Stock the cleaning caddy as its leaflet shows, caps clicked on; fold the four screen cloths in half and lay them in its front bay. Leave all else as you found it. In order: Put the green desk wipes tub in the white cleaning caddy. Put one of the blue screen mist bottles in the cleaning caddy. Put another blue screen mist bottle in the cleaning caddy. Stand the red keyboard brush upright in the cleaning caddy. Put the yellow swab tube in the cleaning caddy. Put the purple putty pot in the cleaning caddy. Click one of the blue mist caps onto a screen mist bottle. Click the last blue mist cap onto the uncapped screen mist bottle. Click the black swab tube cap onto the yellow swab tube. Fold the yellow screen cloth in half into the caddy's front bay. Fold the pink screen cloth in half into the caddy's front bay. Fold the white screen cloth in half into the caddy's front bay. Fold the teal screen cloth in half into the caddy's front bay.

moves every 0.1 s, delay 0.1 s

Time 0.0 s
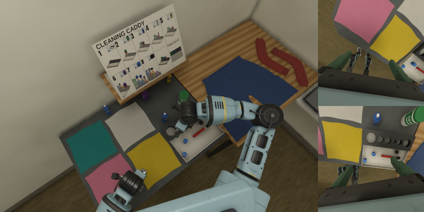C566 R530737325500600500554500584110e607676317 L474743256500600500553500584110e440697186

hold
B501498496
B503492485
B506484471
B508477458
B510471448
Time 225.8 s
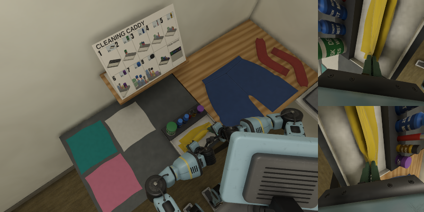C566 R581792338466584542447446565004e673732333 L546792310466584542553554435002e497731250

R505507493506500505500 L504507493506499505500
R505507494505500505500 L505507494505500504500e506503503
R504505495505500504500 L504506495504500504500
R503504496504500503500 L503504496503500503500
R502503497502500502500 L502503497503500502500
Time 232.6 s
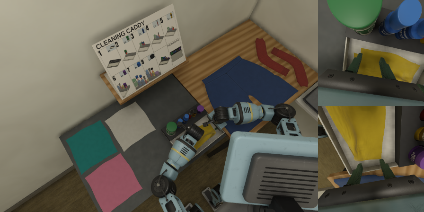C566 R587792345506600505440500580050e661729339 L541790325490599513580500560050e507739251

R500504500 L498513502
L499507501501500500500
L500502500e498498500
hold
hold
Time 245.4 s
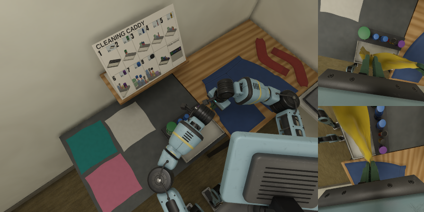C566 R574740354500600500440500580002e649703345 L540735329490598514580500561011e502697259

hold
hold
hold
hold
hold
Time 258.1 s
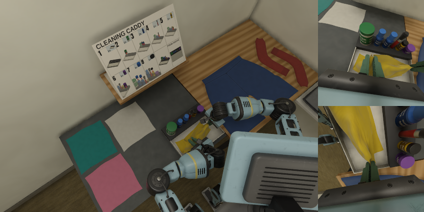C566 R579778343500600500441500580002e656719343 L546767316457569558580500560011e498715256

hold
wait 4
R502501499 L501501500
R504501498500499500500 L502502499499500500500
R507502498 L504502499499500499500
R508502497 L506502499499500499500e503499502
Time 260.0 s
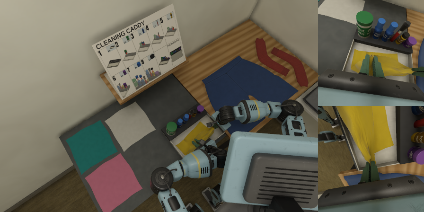C566 R588783339500600499440500580002e666720340 L552772314459573554580500560011e503718258

R504503499 L503503499499500500500
R503502499 L503502499
R502501499500499500500
hold
hold
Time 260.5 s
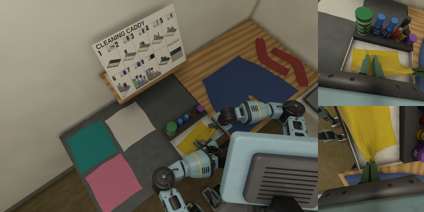C566 R590784339500600500439500579002e667720340 L554773314459574554580500560011e504719258

hold
R498502500 L498503501498500498500
R497503500500499500500 L496505501497499497500
R496505501500498500500 L493507501496498496500
R495506501501497500500 L493509502495498496500
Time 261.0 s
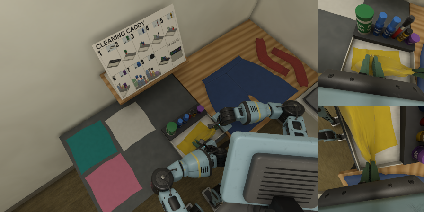C566 R589785339500600499438500579002e666721340 L552775314461578550579500561011e502720257

R495506501501497500500 L493510502494498495500
R495506501500498500500 L492510502494498495500e494501497
R495505502500498500500e493500502 L492509503495498495500
R495505502500497500500 L493509503495498496500
R495504503 L494509503494498496500
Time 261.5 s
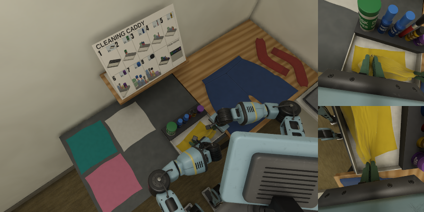C566 R586788340500600500434500575002e663722341 L548780315467585540577499564011e500722255

R496505502500498500500 L494510505495498495500
R496504503 L494509506495498495500
R496504503500498500500 L494509505495498496500
R496503503 L494508505495498496500
R496503503501498500500 L494509505495498496500
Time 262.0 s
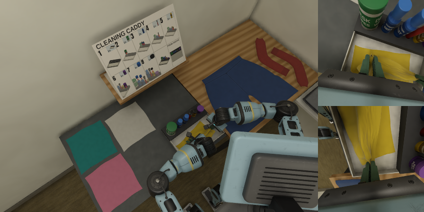C566 R584790341500600500432500574002e660723341 L545785318473591531574500567011e499724254

R496504504 L495509505496498495500
R496504503500498500500 L495509505496498495500
R496504503 L494509505495498496500
R496504503500498500500 L495509506495498496500
R497505503 L496509505495498495500
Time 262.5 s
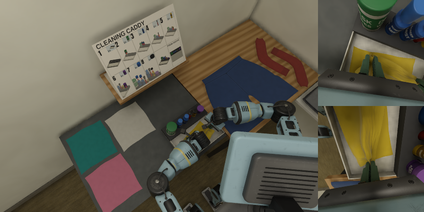C566 R582792343500600500430500571002e658724341 L542790321479595521571500570011e500727254

R496505504500499500500 L496510504495499495500
R496506504500499500500 L496510503496500495500
R497505503500498500500 L497508503496500496500
R498504502 L498506502497500497500
R499503501 L499504502498500498500
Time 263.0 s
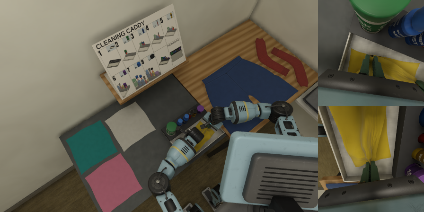C566 R580795344500600500428500570002e656725341 L540795323487598514571499571011e501729253

L499502501499500499500
hold
hold
R499500502500500500510 L498501498499500500510
R498500503500500500522 L497501496499500500518
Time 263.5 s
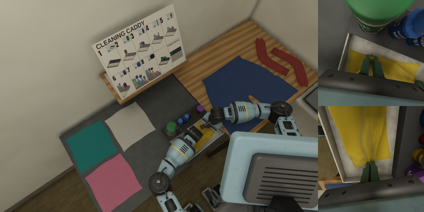C566 R580796344500600500428500570012e656725341 L540795323488599512571500571014e502729253

R497500503 L496500496500500500500
R497499502500500500512 L496499496500500500511e494497497
R497499502 L496500496500500500500e494496498
R497500503500500500512 L496500496500500500511
R498501502 L496500496
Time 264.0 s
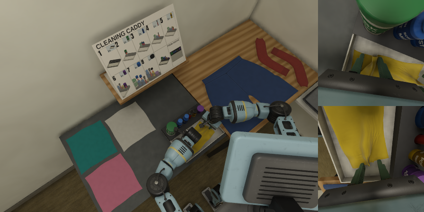C566 R579796346500600500428500570048e654726341 L538795320488599512571500571050e499729252

R497500502500500500512 L496499496500500500510
R497500502 L496500496
R498500503 L496500497
R499500502 L497500498
hold
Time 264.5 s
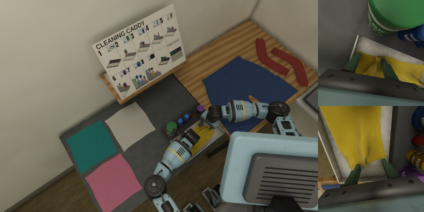C566 R577796347500600500428500570060e653726341 L536795318488599512571500571060e496729250

hold
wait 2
R500495500 L500496500
R501490499 L501491500
R501485499 L501485500
R501482499 L501482499
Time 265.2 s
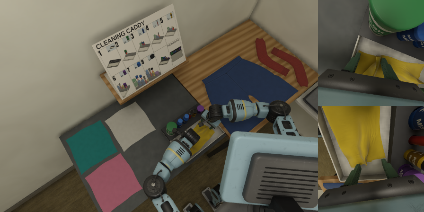C566 R578792347500600500428500570060e654724342 L536792319488599512571500571060e496727251

R500480498501502500500 L500481498500502501500
R500481496501504500500 L500481497500505501500
R501481494500505500500 L500480497500506500500
R501481494499505500500e502490502 L500481496500506500500
R501483495500505500500 L500483496500506500500
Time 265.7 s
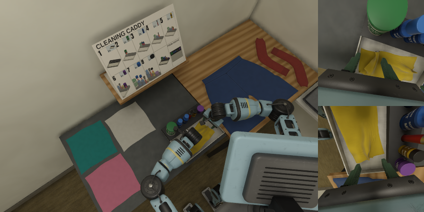C566 R578781344500600500433500574060e655720343 L536781317488598513576500565060e493722250

R501486496500504500500 L500485497500505500500
R500489497500503500500 L500489498500503500500
R500492498 L500492499500502500500
R500496499500501500500
hold
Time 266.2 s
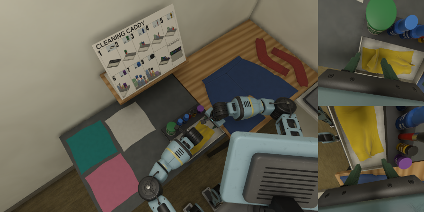C566 R578776343500600501437499578060e655718343 L536776316489598514580500560060e491720250

hold
R500504500499500500495 L501503501500500500496
R500508500499500500487 L502507503500499500489e504500503
R500512500 L504511506500498500500
R499514501500500499492 L505513508500497500492
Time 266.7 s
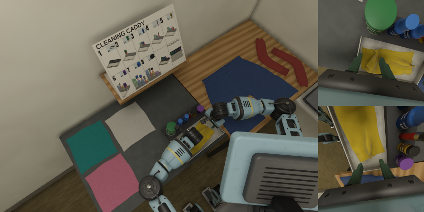C566 R578779343500600500437500578047e655719343 L537778317489598514579500562049e493720251

R500516501 L506515508500497499500
R500516500500500500497 L505514508500497500495
R500516500 L505515507500498500500
R500515501 L504516506500498500500
R500515501 L502516504
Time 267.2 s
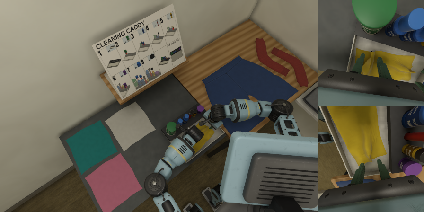C566 R578787344500600500437500578036e654723342 L539787321489599513576500565036e498725253

R500515500 L501516502
R500514500 L500515501
R500512499 L500513501
R500509499 L500510501
R500506500 L500507501
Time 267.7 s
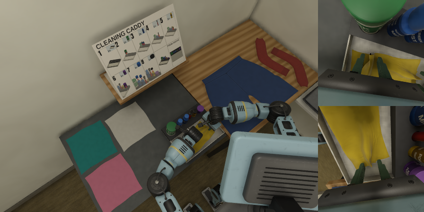C566 R578794343501600500437501578036e654726341 L539794322489599513576500566036e500728253

L500504500
R500501500
hold
hold
R500500500500500500464 L500500500500500500464
hold
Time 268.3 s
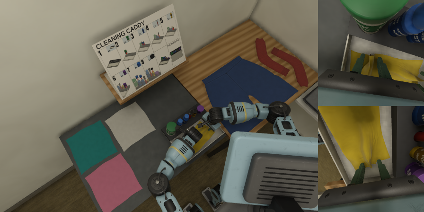C566 R578795343500600500437500578030e654726341 L539795322489598513576500565036e500729253

hold
hold
hold
hold
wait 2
R500498499 L500497499
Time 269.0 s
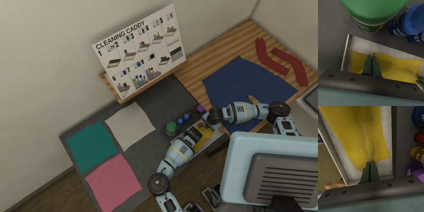C566 R578795343500600500437500578002e654726341 L539795322489598513576500565003e500729253

R499496498 L500495497e495494500
R499493497e499495502 L499492495
R499492496 L499490493
R499491497 L500489493
R499493496 L500490493
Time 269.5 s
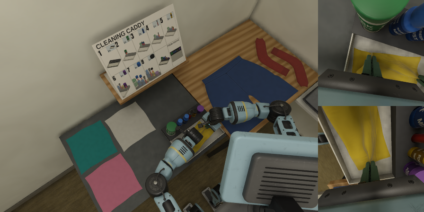C566 R578792342500600500437500578002e654724342 L539791319489598513576500565003e497726252

R499492496 L500490493
R499492495 L499490493
R499492495 L498491492
R498492495 L498491491
R498493495 L498492491
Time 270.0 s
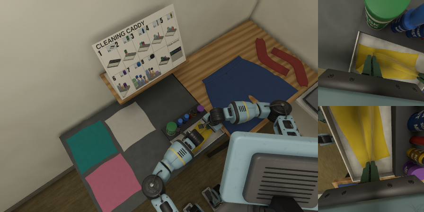C566 R577787339500600500437500578002e654723342 L539786315489598513576500565003e494724250

R498494495 L498492491
R498495496 L497493491
R497495496 L495494492
R495497497500499500500 L492498495500499500500
R494499498500498500500 L490502498
